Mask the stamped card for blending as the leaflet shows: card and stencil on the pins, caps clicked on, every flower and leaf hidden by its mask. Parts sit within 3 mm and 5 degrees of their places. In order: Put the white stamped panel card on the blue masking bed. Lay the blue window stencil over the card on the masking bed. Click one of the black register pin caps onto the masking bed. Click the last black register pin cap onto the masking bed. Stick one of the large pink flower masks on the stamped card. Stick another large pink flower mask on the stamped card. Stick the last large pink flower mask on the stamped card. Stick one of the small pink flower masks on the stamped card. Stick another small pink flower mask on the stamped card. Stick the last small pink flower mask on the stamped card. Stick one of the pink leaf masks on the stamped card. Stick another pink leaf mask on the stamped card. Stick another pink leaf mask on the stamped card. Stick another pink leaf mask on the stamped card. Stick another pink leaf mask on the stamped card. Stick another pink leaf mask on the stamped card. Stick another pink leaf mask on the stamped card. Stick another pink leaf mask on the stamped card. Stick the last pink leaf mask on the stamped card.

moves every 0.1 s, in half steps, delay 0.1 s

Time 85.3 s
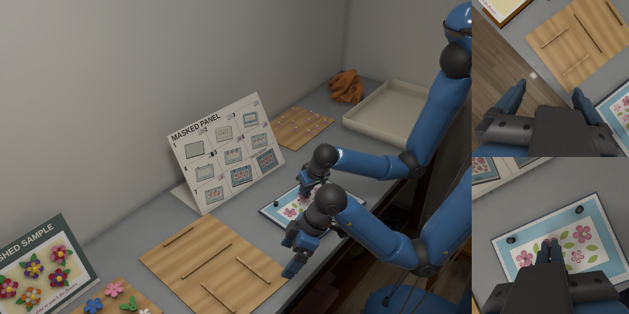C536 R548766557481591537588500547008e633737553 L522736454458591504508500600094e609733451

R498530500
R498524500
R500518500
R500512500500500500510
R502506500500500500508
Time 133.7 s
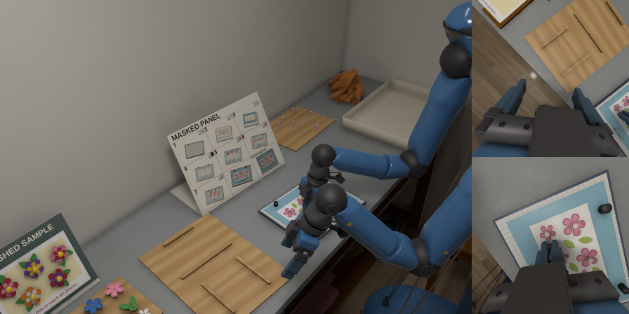C536 R548774535481598490450499586009e635737554 L522736454458591504508500600094e609733451

R500500500
hold
hold
hold
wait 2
R500482500
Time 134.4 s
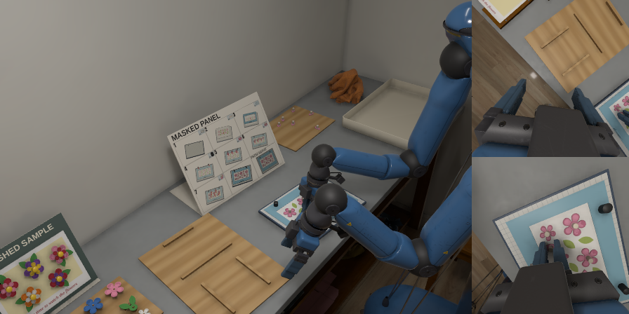C536 R548774535481598490450499586016e635737554 L522736454458591504508500600094e609733451

R500462504500502500506
R506454528500508500500
R513458557500516500500
R517474583500524500500
R520488599500530500500
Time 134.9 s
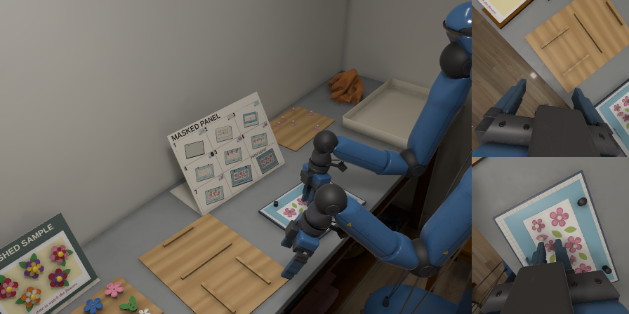C536 R549765541480598491455499589022e635737555 L522736454458591504508500600094e609733451

R522496605500532502500
R522498605500532502500
R522498605500530500500
R522498605502530500500
R522500607502532500500
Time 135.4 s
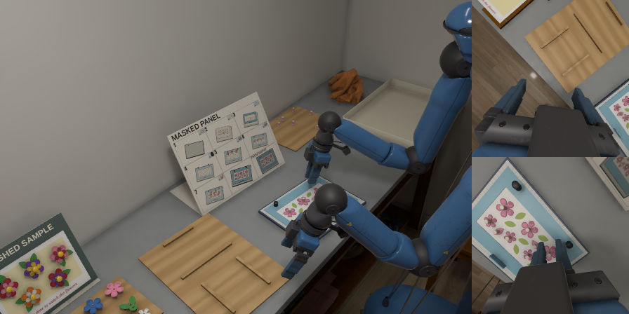C536 R555763570477597496483500599022e640738560 L522736454458591504508500600094e609733451

R522500607502532500500
R522502605502532502500
R522502607502532502500
R522502607500532500500
R520502605500530500500
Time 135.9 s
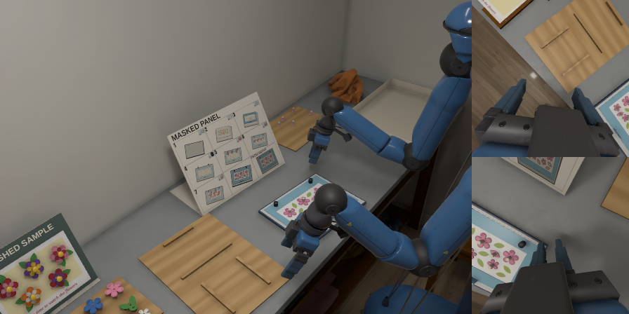C536 R561763602476597504516500599022e640738565 L522736454458591504508500600094e609733451

R520504605502530500500
R522504607502532502500
R524504607502532502500
R522504607502532500500
R522504605502532500500
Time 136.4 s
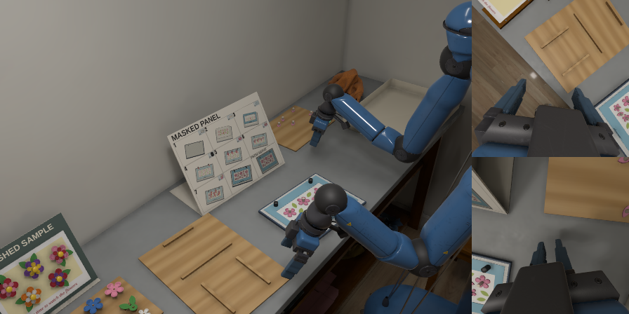C536 R566764628477597510541500591022e636736574 L522736454458591504509500600094e609733451

R522506605502530500500
R522508605502530500500
R522506605502532502500
R522506603502532502500
R522506597502528500500
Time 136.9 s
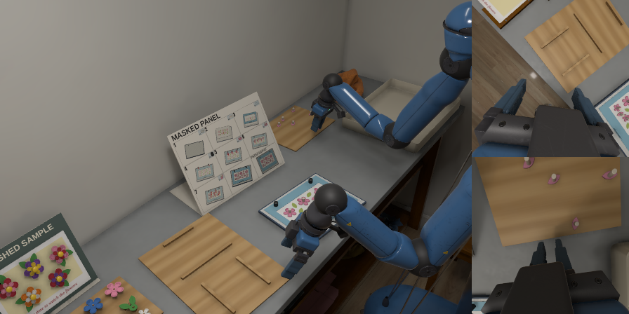C536 R573767660481597517569500572022e631731587 L522736454458591504508500600094e609733451

R516506577502522500500
R511504553502516500500
R505500526
R500498508500502500500
hold
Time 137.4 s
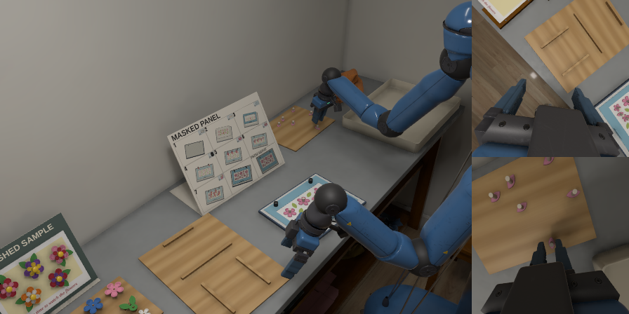C536 R576768676484597520579500561022e628726598 L522736454458591504508500600094e609733451

R500500500
hold
hold
hold
R500502498500506500500
R502504498502512500500
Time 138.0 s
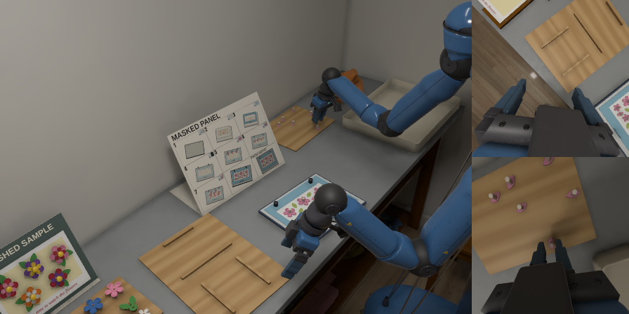C536 R576768676484597520579500561022e628726598 L522736454458591504508500600094e609733451

R502506500502516500500
R502508500500516502500
R502512498500516500500
R502518498500514500500
R502524498500508500500
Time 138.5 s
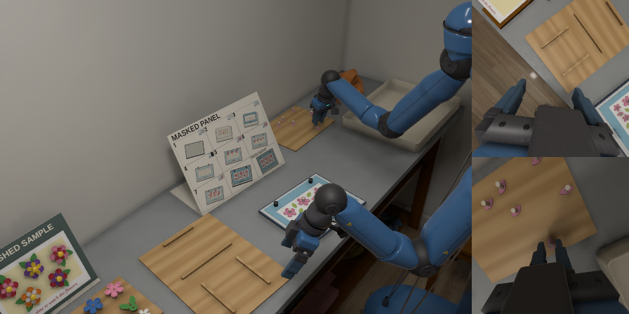C536 R577770676487596523587500549022e628726597 L522736454458591504508500600094e609733451

R502526498
R500516500
hold
hold
R500498500500500500478
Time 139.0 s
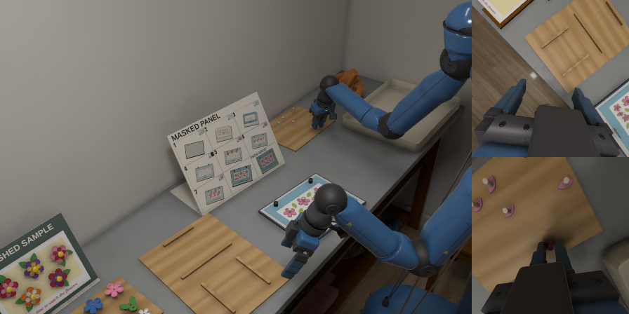C536 R577775675488596523589500546022e629727596 L522736454458591504508500600094e609733451

hold
hold
hold
hold
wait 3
R502482500
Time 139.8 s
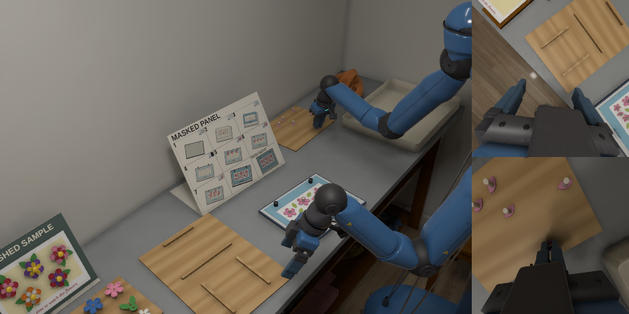C536 R577775675488596523589500546009e628727596 L522736454458591504508500600094e609733451

R500462494500498500500
R498454468500490500500
R496456438500480500500
R493468412500470500500
R492484394498464500500
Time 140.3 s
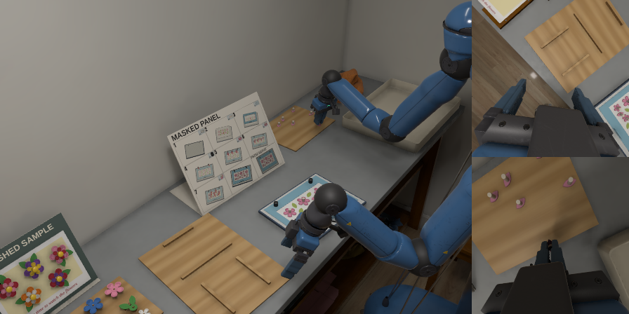C536 R576766669486596523585500553009e630729592 L522736455458591504508500600094e609733451

R492494388498464500500
R491496386500464500500
R491498386500462500500
R493498386498462500500
R493500386498462500500
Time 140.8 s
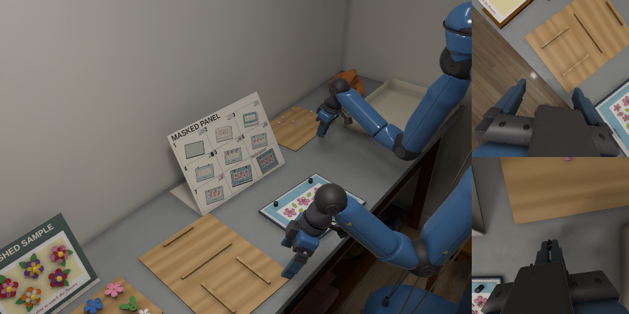C536 R574763638479596517562499578009e638736575 L522736454458591504508500600094e609733451

R491500386500462500500
R491502386500462500500
R493504386498462500500
R493504386498462500500
R493504384498462500500
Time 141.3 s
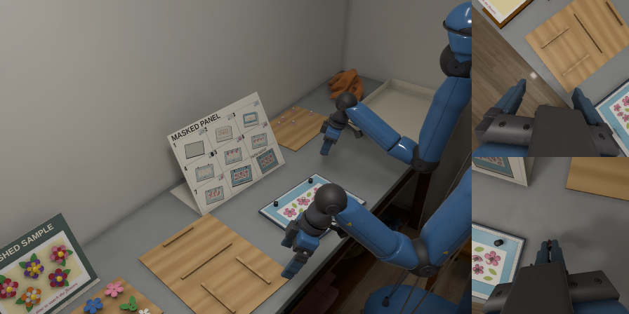C536 R573763611475596510534499594009e649739562 L522736454458591504508500600094e609733451

R493506384498462500500
R493508386498462500500
R494508388500462500500
R494508392500464500500
R495506414498472500500
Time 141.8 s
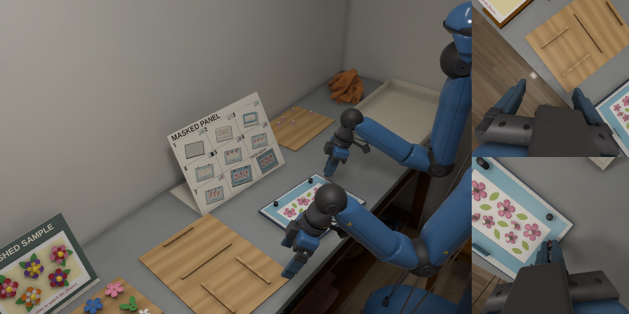C536 R572765576473596500496499600009e658739557 L522736454458591504508500600094e609733451

R497504440498480500500
R498504468498488500500
hold
hold
hold
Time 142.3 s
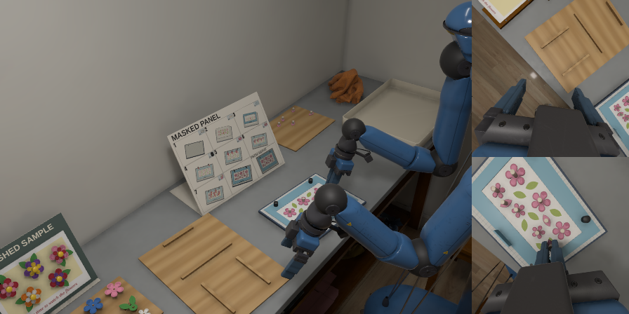C536 R571766562474596495480500598009e660739557 L522736454458591504508500600094e609733451

hold
R502514500
R504526498500502500500
R504528498
R502524500
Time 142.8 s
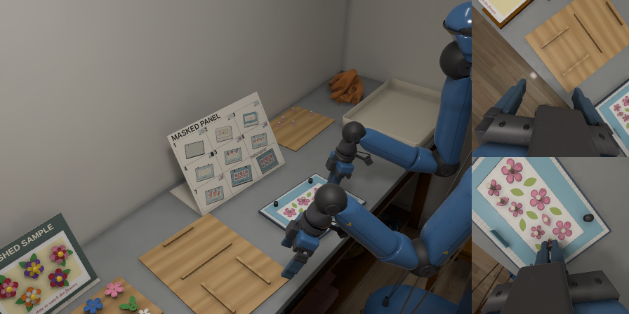C536 R571769562474596495480500598009e661739557 L522736454458591504508500600094e609733451

R500518500
R500512500500500500510
R500506500500500500507
hold
hold
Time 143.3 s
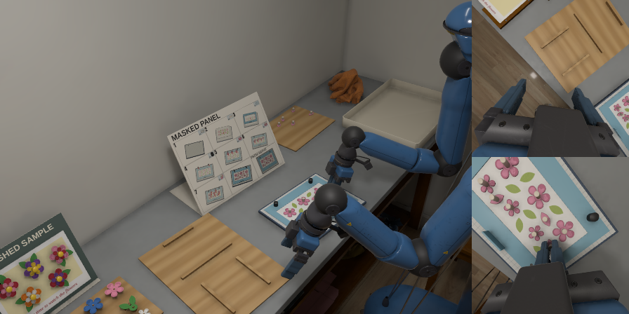C536 R571773562474596495481500598009e663739557 L522736454458591504508500600094e609733451

hold
hold
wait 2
R500480500
R500462504500500500506
R496456528500504500500
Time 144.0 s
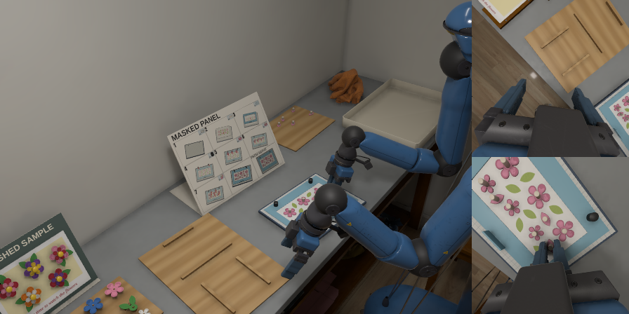C536 R571772562474596495481500598016e663739557 L522736454458591504508500600094e609733451

R491458555500510500500
R487472579500514500500
R483488595500516500500
R484496601500518500500
R486498603502518502500
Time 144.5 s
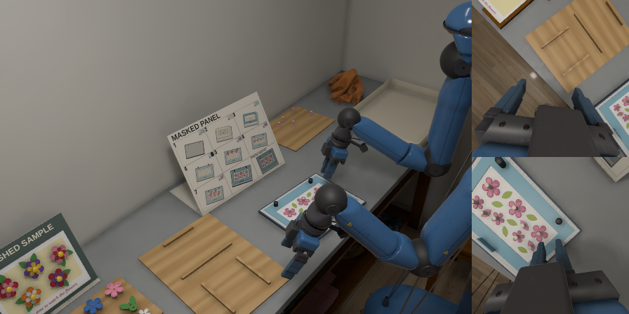C536 R569763579473596497490500600022e654739558 L522736454458591504508500600094e609733451

R486498603502518502500
R484498603502520500500
R484500603502520500500
R484502603502518502500
R484502601502518502500
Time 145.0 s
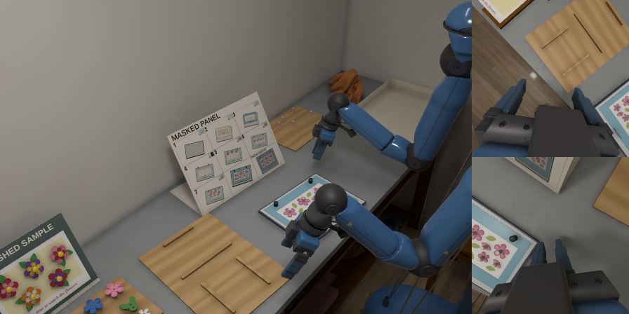C536 R564763607472596502508500600022e642738566 L522736454458591504508500600094e609733451

R484502601502518500500
R486504603500518500500
R486504603500520502500
R484504601502520502500
R484504601502518500500
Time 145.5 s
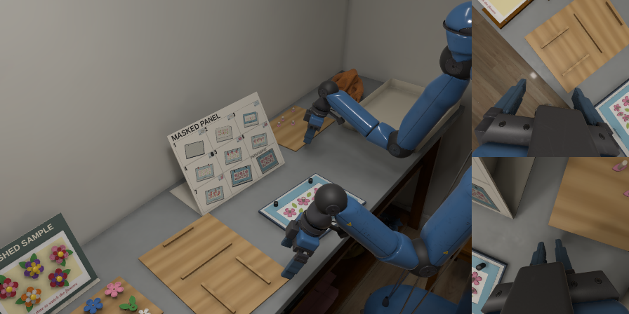C536 R560764632472596506523501597022e631733580 L522736454458591504508500600094e609733451

R486506601502518500500
R486506601502518502500
R484506601502518502500
R484508601502518502500
R484508599502518502500
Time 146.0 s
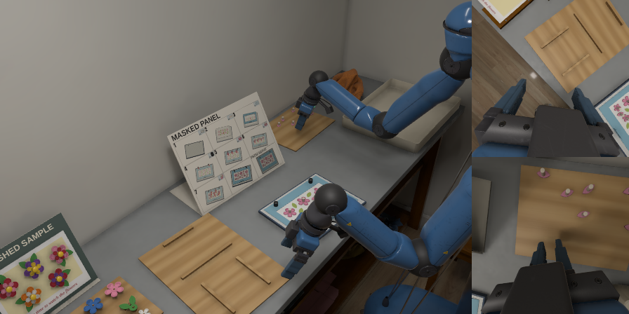C536 R555765663473596512541500591022e622724597 L522736454458591504508500600094e609733451

R485508595502518500500
R488506575502514500500
R493504548500510502500
R495502522
hold
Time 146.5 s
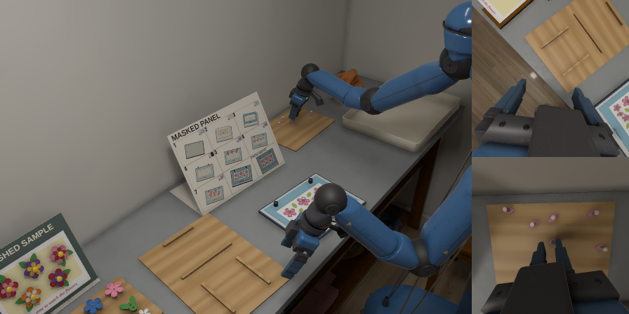C536 R551768685475596515553500585022e614709612 L522736455458591504508500600094e609733451

R500500498502500500500
hold
R500500500
hold
hold
hold
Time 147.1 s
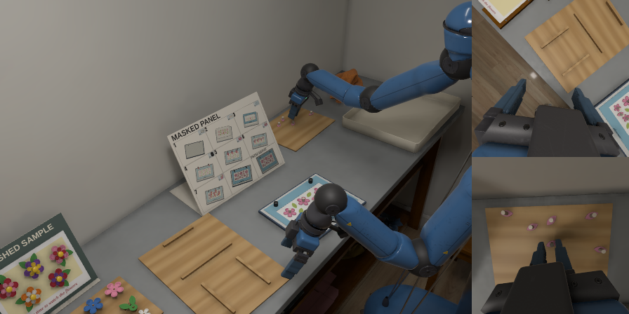C536 R551768686474595516554500584022e614708613 L522736454458591504508500600094e609733451

R502514500
R502530502
R502534502
R500528500
R500514500
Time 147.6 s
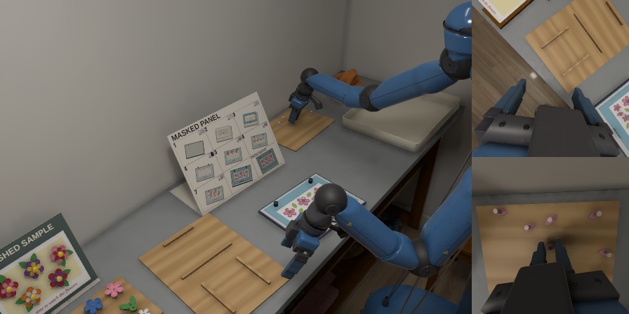C536 R551774686474595516554500584022e614708613 L522736454458591504508500600094e609733451

hold
R500498500
R500500498500500500478
hold
hold
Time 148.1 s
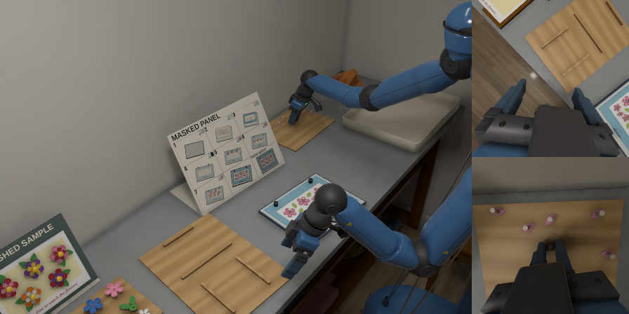C536 R551775686474595516554500584022e613708613 L522736454458591504508500600094e609733451

hold
hold
hold
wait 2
R502480500
R500462496
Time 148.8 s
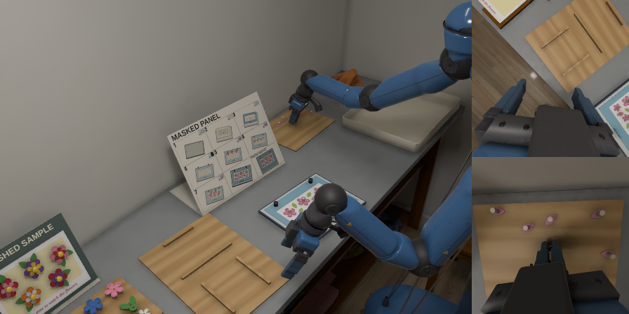C536 R551775686474595516554500584009e613708613 L522736454458591504508500600094e609733451

R498454472500498500500
R497456442
R495472414
R492486398498498498500
R492494392498496498500
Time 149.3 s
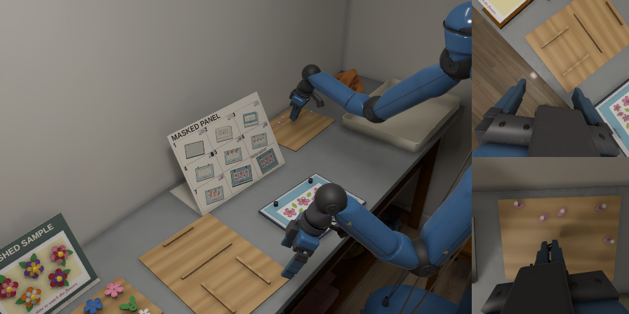C536 R551765675474595517553500585009e617717604 L522736454458591504508500600094e609733451

R492498392
R492500392500498500500
R492498392500496500500
R492498392498496500500
R492498392
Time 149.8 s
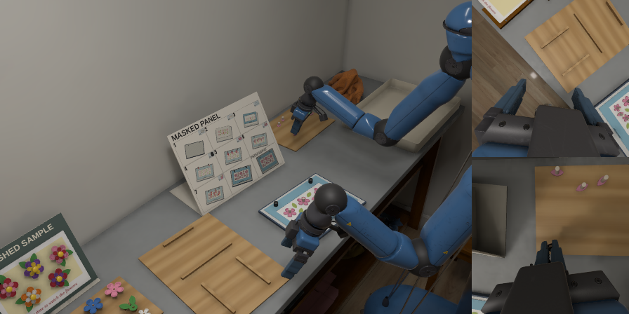C536 R549763646474595516551499586009e622729586 L522736454458591504508500600094e609733451

R492500392498498500500
R492500392500496500500
R492500394500496500500
R492502394
R492502394498498500500
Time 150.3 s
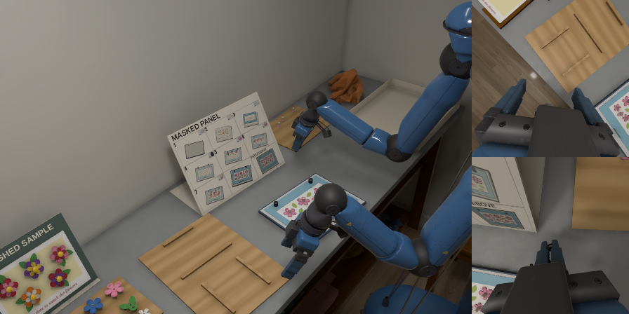C536 R547763616474595515549499587009e629735572 L522736454458591504508500600094e609733451

R492502394498496500500
R494502394
R494502394500498500500
R492504394500496500500
R492504394
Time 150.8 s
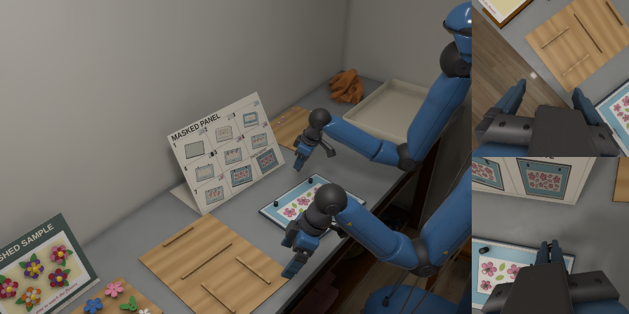C536 R546764586474595515547499588009e634737562 L522736454458591504508500600094e609733451

R492506394498498500500
R492506396498496500500
R494506396
R494506400498498500500
R494504422498498500500
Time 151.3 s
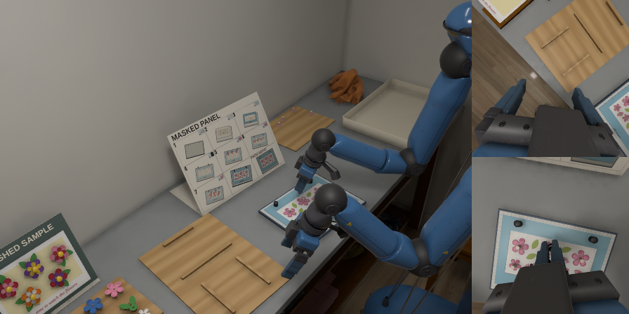C536 R544765560473595514544499590009e634737556 L522736454458591504508500600094e609733451

R497504448
R499502474
hold
hold
hold
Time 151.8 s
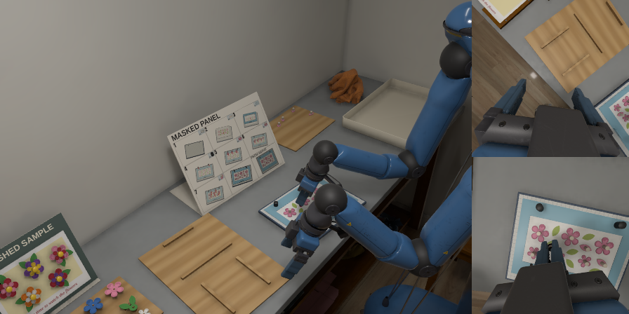C536 R543766545473595513544500590009e633737553 L522736454458591504508500600094e609733451

hold
R500512498500498500500
R500526498
R500530498
R502524500
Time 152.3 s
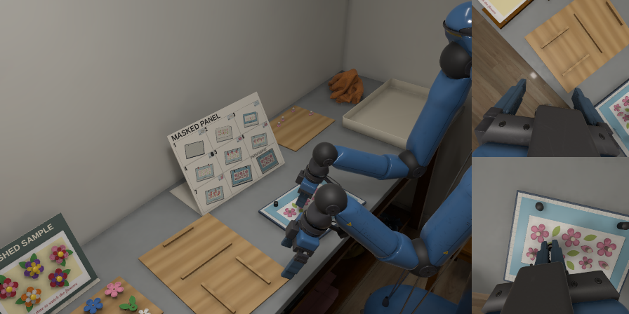C536 R543769544473595513543500590009e634737553 L522736454458591504508500600094e609733451

R502518500
R500512500500500500510
R500506500500500500507
hold
hold
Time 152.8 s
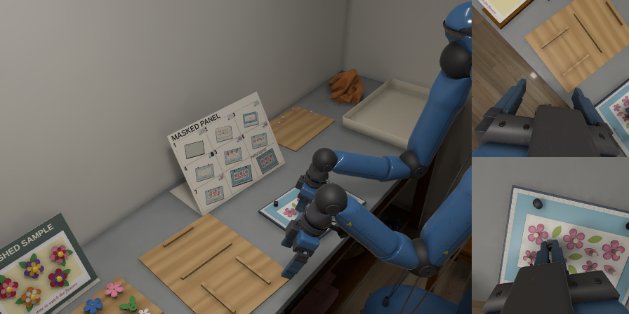C536 R543773544473595513543500590010e635737553 L522736454458591504508500600094e609733451

hold
hold
hold
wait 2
R500480500
R500462504500500500506
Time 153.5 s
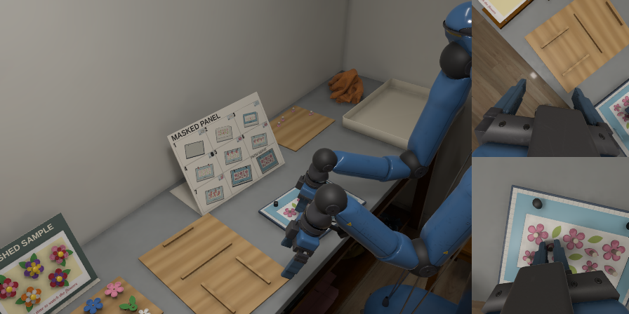C536 R543774544473595513543500590016e635737553 L522736454458591504508500600094e609733451

R506454528500502502500
R511458557500506502500
R517472583502508500500
R520490597502510500500
R520496603500510500500
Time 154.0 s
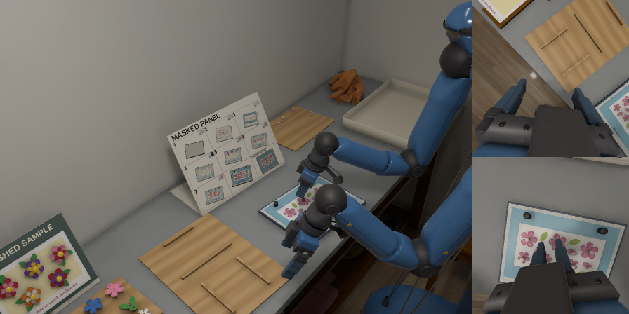C536 R545764556473595514546500589022e635737556 L522736454458591504508500600094e609733451

R522498603500510500500
R522498603502512500500
R520498603502512500500
R520498603502510502500
R520498605502510502500
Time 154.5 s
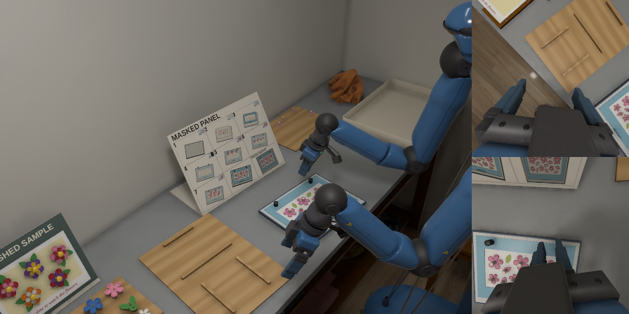C536 R551763584474595516555500584022e639738561 L522736454458591504508500600094e609733451

R522500605502510500500
R520500603502512500500
R520500603502512500500
R520500603502510500500
R520502603502510500500
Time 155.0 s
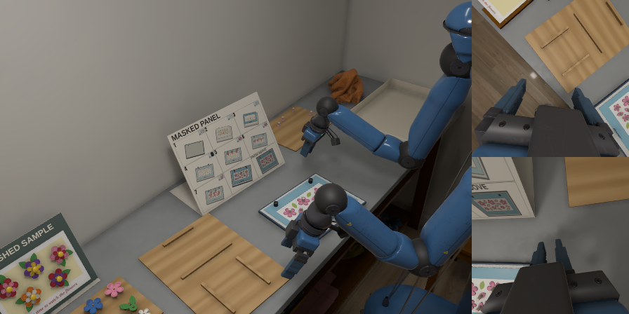C536 R556763610475595519562500578022e636737567 L522736454458591504508500600094e609733451

R520502603502512500500
R522502603502512500500
R522502603502510502500
R520502603502510502500
R520502603502510500500
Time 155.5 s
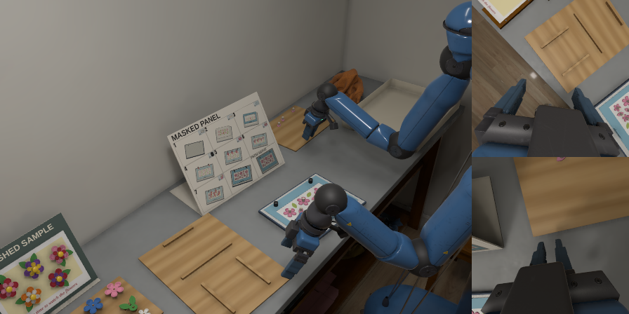C536 R561764639477595522570500572022e632734578 L522736454458591504508500600094e609733451

R520504601502510500500
R520504601502510500500
R522504603502512500500
R522504603502512502500
R520504603502510502500
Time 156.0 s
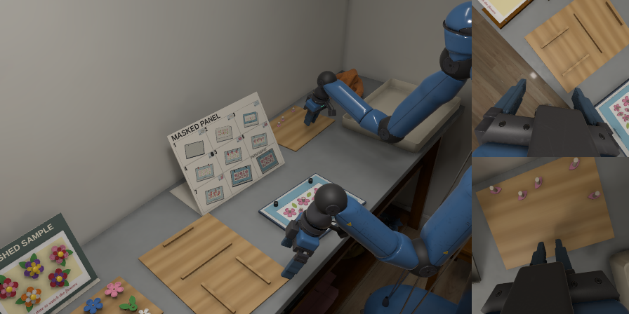C536 R567765671479594525577500564022e627727594 L522736454458591504508500600094e609733451

R520504603502510500500
R520506601502510500500
R517506595502510500500
R514504575502508500500
R509500550
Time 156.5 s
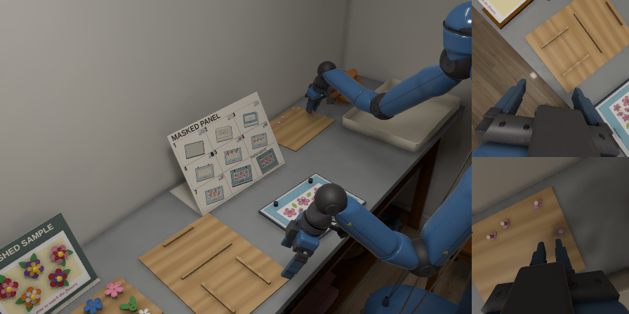C536 R573767699481594528583500556022e623714613 L522736454458591504509500600094e609733451

R503500524500502502500
hold
hold
hold
hold
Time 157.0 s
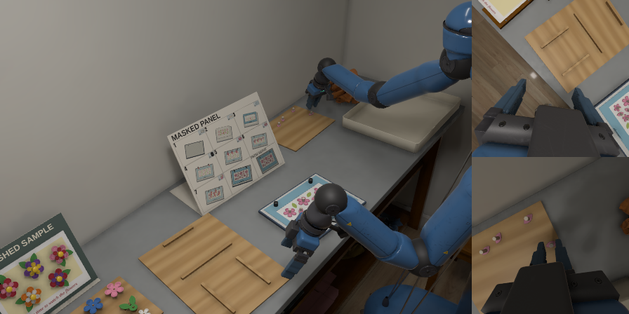C536 R574768706481594529584501554022e622708619 L522736454458591504508500600094e609733451

hold
R500514500
R500530500500502498500
R500534498
R498526498
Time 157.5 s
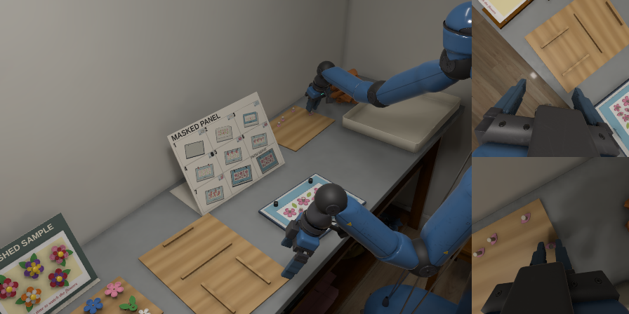C536 R574772706482594529584500554022e622707619 L522736454458591504508500600094e609733451

R500514500
hold
hold
R500500500500500500478
R500500500
hold
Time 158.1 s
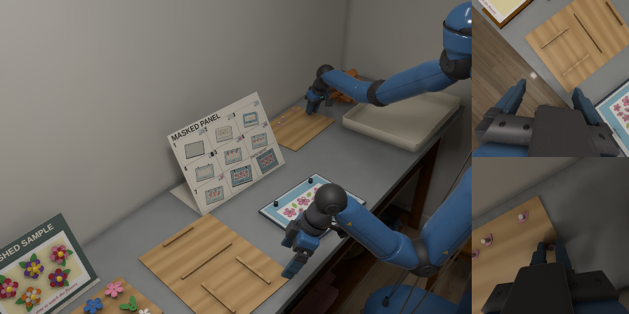C536 R574775706482594529584500554022e622707619 L522736454458591504508500600094e609733451

hold
hold
hold
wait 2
R500480500
R500462494
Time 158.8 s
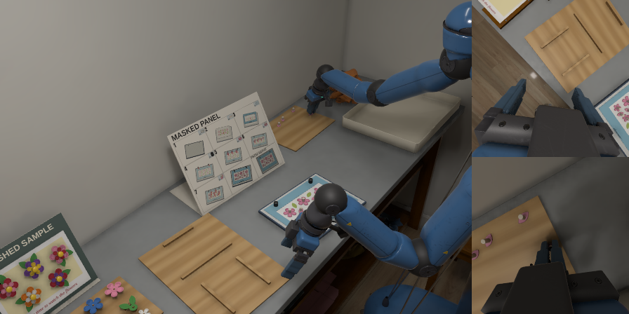C536 R574775706482594529584500554009e622707619 L522736454458591504508500600094e609733451

R496454470500498500500
R491456442500494500500
R487470417500492500500
R484488401500492500500
R482496395500492500500
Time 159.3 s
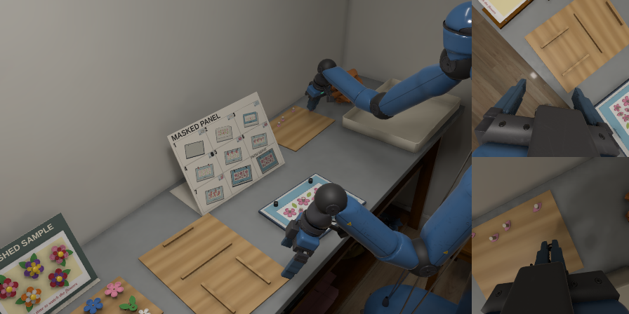C536 R572764694481594528582500557009e624717609 L522736454458591504508500600094e609733451

R482496395500492500500
R484498395498492500500
R484500395498492500500
R482498395498490500500
R482498393500490498500
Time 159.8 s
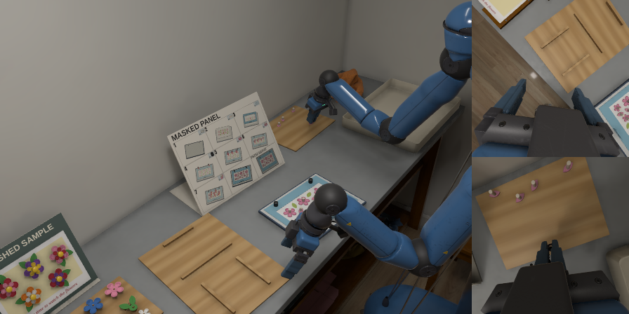C536 R568763668479594527578500562009e629730590 L522736454458591504508500600094e609733451

R482500393500492498500
R482502395498492500500
R482502395498492500500
R484502395498492500500
R484502395500490500500
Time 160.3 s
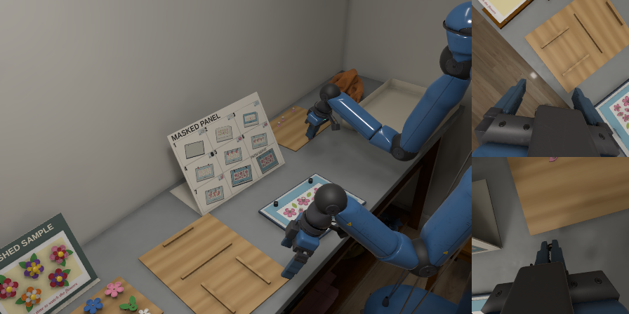C536 R563763636477594525573499569009e635736574 L522736454458591504508500600094e609733451

R482502393500490500500
R482504395498492500500
R482504395498492500500
R482504395498490500500
R484504395498490500500
